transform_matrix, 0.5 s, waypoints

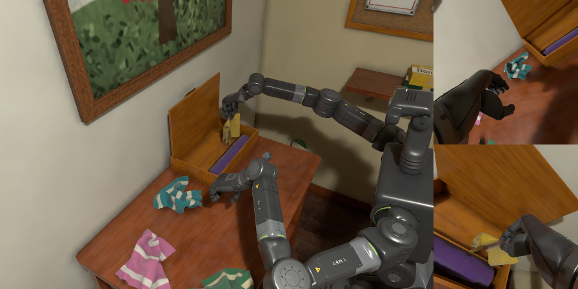R 768 -225 169, 4 0 -100, 100 -2 4, 0, tips 14 38 125, 21 51 126, 4 53 126, -13 47 121, -28 49 109. L 559 221 162, 9 0 -100, -100 0 -9, 37, tips 15 -21 124, 21 -73 125, 4 -73 125, -13 -73 122, -27 -75 109. Camera 237 894 982, 37 -69 -62, -88 -47 0
right matrix: 0.018 0.999 0.040 0.768 1.000 -0.018 -0.001 -0.225 0.000 0.040 -0.999 0.169; gripper: 0.000; thumb: 0.014 0.038 0.125; index: 0.021 0.051 0.126; middle: 0.004 0.053 0.126; ring: -0.013 0.047 0.121; little: -0.028 0.049 0.109
left matrix: 0.003 -0.996 0.094 0.559 -1.000 -0.003 0.000 0.221 0.000 -0.094 -0.996 0.162; gripper: 0.037; thumb: 0.015 -0.021 0.124; index: 0.021 -0.073 0.125; middle: 0.004 -0.073 0.125; ring: -0.013 -0.073 0.122; little: -0.027 -0.075 0.109

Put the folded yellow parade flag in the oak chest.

right matrix: -0.005 0.956 0.292 0.814 1.000 0.004 0.004 -0.228 0.002 0.292 -0.956 0.095; thumb: 0.017 0.061 0.115; index: 0.020 0.038 0.120; middle: 0.005 0.045 0.122; ring: -0.013 0.048 0.121; little: -0.028 0.050 0.109
left matrix: 0.003 -0.996 0.094 0.559 -1.000 -0.003 0.001 0.221 -0.001 -0.094 -0.996 0.162; middle: 0.004 -0.072 0.125
